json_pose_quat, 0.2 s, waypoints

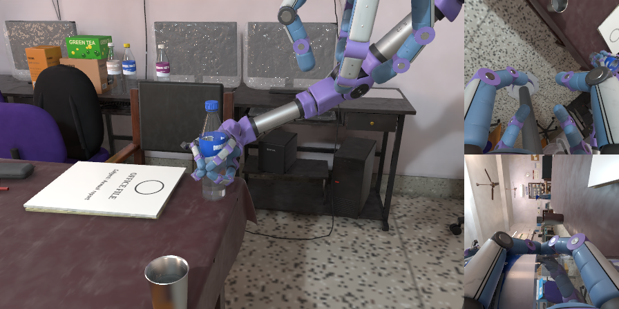R 693 -469 877, 75 66 2, -45 53 -72, 8, tips 0 -12 171, 10 -1 169, -2 15 168, -11 2 167. L 745 -20 1213, -8 -24 -97, 69 -71 13, 70, tips 0 45 179, 44 0 179, 0 -45 179, -45 0 178. Camera 1147 317 1307, -52 -76 -39, -82 57 -1
{"right": {"position": [0.693, -0.469, 0.877], "rotation": [0.713, -0.482, 0.508, -0.031], "gripper": 0.008, "thumb": [0.000, -0.012, 0.171], "index": [0.010, -0.001, 0.169], "middle": [-0.002, 0.015, 0.168], "ring": [-0.011, 0.002, 0.167]}, "left": {"position": [0.745, -0.020, 1.213], "rotation": [0.100, 0.922, 0.364, -0.081], "gripper": 0.070, "thumb": [0.000, 0.045, 0.179], "index": [0.044, 0.000, 0.179], "middle": [0.000, -0.045, 0.179], "ring": [-0.045, 0.000, 0.178]}}

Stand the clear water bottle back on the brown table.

{"right": {"position": [0.693, -0.468, 0.873], "rotation": [0.712, -0.483, 0.509, -0.030], "gripper": 0.000, "thumb": [0.000, -0.002, 0.165], "index": [-0.008, 0.000, 0.158], "middle": [0.000, 0.001, 0.161], "ring": [0.002, 0.000, 0.160]}}
